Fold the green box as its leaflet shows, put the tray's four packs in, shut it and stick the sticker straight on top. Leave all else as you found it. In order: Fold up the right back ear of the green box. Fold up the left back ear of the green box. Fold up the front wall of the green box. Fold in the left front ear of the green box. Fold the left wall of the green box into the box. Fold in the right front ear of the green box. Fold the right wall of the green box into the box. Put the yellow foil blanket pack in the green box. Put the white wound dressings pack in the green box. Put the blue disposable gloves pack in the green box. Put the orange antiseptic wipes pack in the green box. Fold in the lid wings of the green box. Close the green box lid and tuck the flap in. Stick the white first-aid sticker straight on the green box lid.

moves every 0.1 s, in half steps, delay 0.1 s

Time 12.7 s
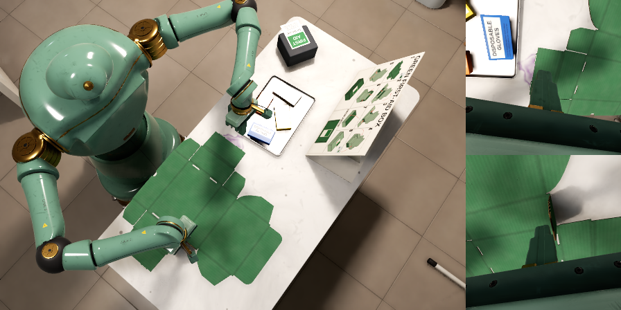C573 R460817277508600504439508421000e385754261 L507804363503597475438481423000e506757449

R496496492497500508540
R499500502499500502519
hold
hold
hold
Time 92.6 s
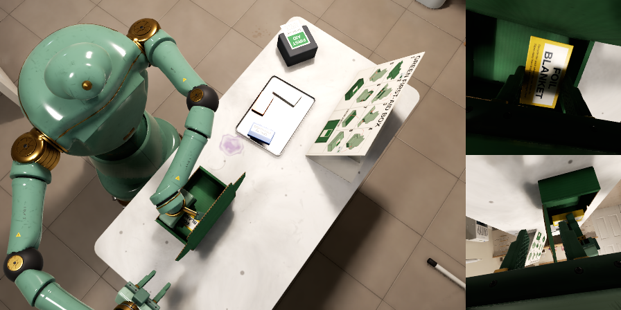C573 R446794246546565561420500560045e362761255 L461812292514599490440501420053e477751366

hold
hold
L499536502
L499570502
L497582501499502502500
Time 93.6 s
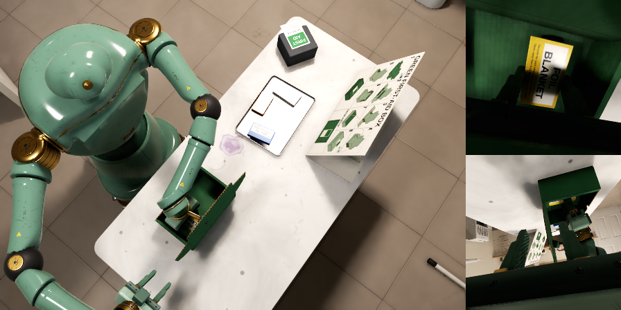C573 R446794246546565561420500560045e362761255 L461833292513599490439500421053e478764365

L499512502
hold
hold
L499496502
L500478500
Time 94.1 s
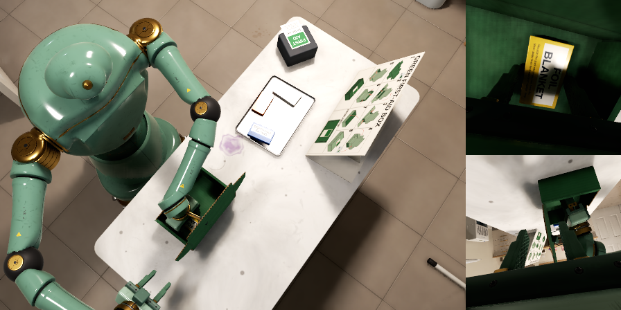C573 R446794246546565561420500560045e362761255 L461837292513599490439500421067e477766365

L500452500
L502424501
L504408508500500500508
L522412535
L543430565
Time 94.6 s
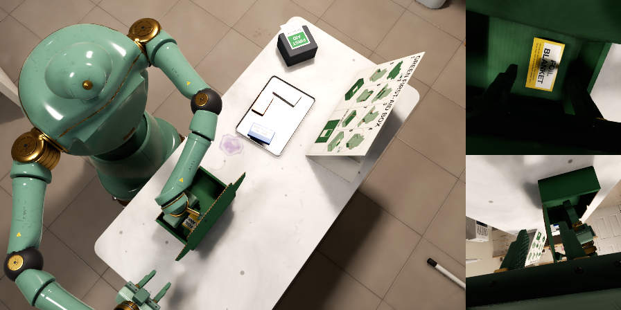C573 R446794246546565561420500560045e362761255 L462820293513599489439499421075e479757366

L559460591
L568484607
L572498612
L572502612
L569502612
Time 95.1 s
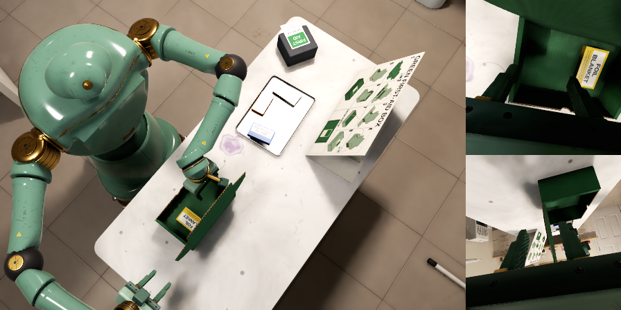C573 R446794246546565561420500560045e362761255 L479812319513598488439499421075e497748389

L570500613
L572500612
L572502612
L572504612
L570504611
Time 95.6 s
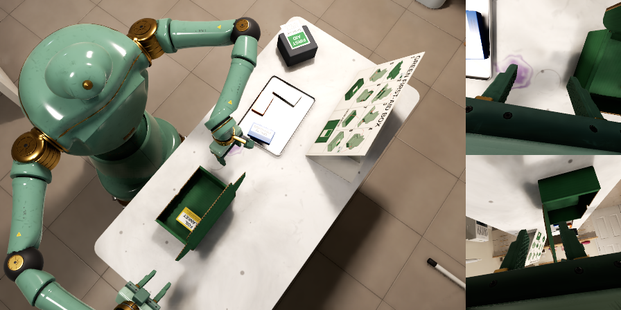C573 R446794246546565561420500560045e362761255 L498812348513598489439499421075e507750421

L570506611
L572510612
L573510610
L571510609
L572510612
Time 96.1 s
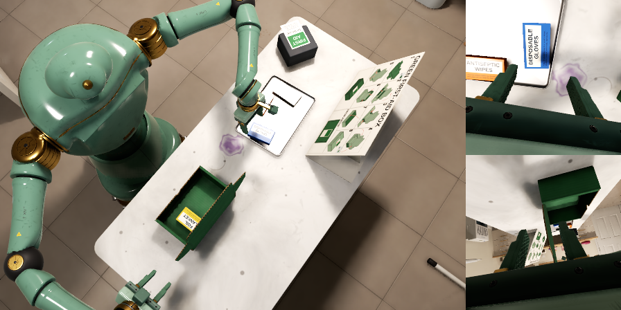C573 R446794246546565561420500560045e362761255 L518814377513599489439499421075e504757453

L570510611
L571510609
L573510610
L573510610501502498500
L567508604
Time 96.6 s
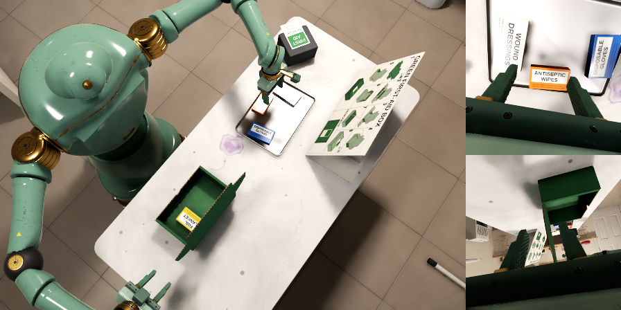C573 R446794246546565561420500560045e362761255 L537817407513599489438499421075e494763474

L541504567
L515502525
hold
hold
L516534484
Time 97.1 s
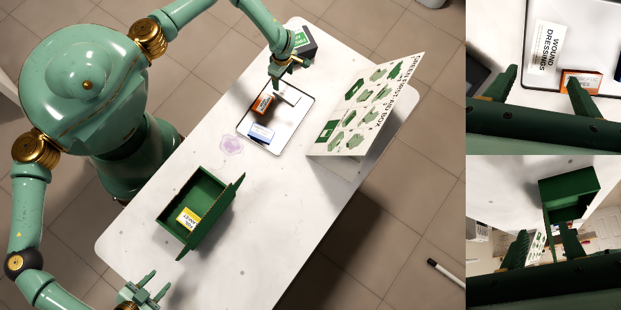C573 R446794246546565561420500560045e362761255 L544818418513599489438500422075e489764479

L532568471
L530572474
L516556487e519502476
L505538496
L504526498498498499460
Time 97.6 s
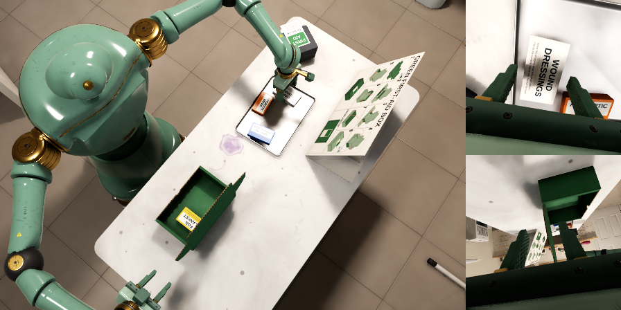C573 R446794246546565561420500560045e362761255 L550833413513599490438500422075e495766472

L500514500500500500460
L500504500500500500460
L498498499498500499490
L498496499498500499490
L500476500500500500490
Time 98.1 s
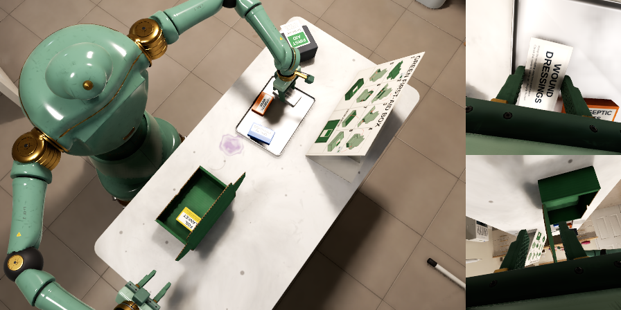C573 R446794246546565561420500560045e362761255 L550835413513599489438500421053e495766472

L496452495
L479436474
L460430446
L440446418
L426464399
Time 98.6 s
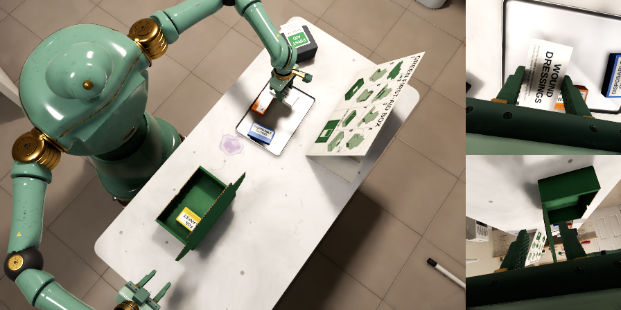C573 R446794246546565561420500560045e362761255 L545822405514598489438500421053e495764471

L417472390
L416474389e533474430
L417474390e531468422
L417474390499500502500e529466411
L419478392e524468400
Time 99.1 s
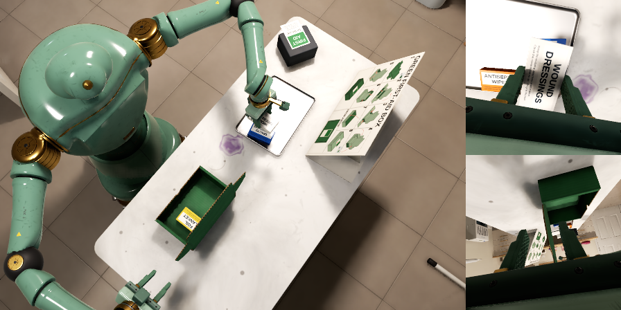C573 R446794246546565561420500560045e362761255 L523814376514599490438500421053e503757455

L418482389e518468389
L418488389
L417496390
L418500389
L417502388
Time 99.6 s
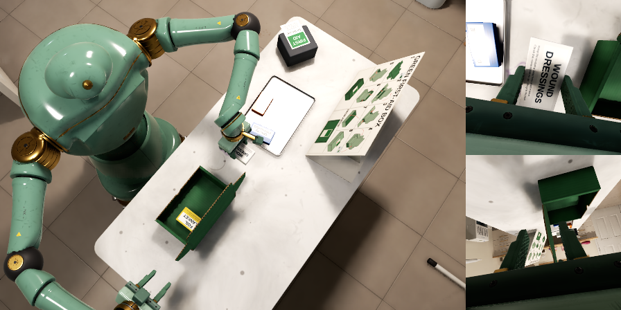C573 R446794246546565561420500560045e362761255 L501812346513599490439500421053e507749425

L418500389498500499500
L418500389
L418500386
L422502394
L452500436497500501500
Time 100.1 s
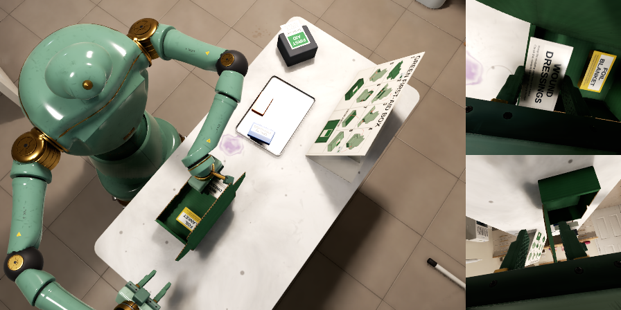C573 R446794246546565561420500560045e362761255 L479812316513599491439501421053e497747391

L482498476
L501498498
hold
L500506500
L500544500
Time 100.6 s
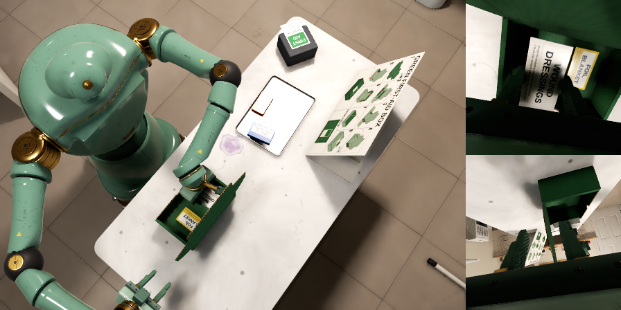C573 R446794246546565561420500560045e362761255 L475813310513599489439500421053e493747383

L499584502
L499592502
L499574502
L498554503
L499536502500500500514
